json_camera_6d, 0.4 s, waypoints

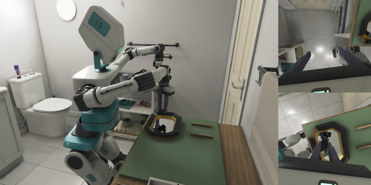R 149 112 1212, 1 94 35, 76 22 -61, 29. L 152 -85 1500, 1 93 36, -13 35 -93, 124. Base. Camera 642, -1 -93 -36
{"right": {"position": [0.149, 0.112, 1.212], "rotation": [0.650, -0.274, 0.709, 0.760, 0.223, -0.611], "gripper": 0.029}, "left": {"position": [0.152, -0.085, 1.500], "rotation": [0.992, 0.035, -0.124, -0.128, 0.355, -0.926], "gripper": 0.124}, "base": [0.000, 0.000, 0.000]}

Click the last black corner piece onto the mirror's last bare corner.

{"right": {"position": [0.121, 0.103, 1.276], "rotation": [0.883, -0.177, 0.436, 0.470, 0.312, -0.826], "gripper": 0.000}, "left": {"position": [0.153, -0.085, 1.500], "rotation": [0.992, 0.034, -0.124, -0.128, 0.354, -0.926], "gripper": 0.124}, "base": [0.000, 0.000, 0.000]}
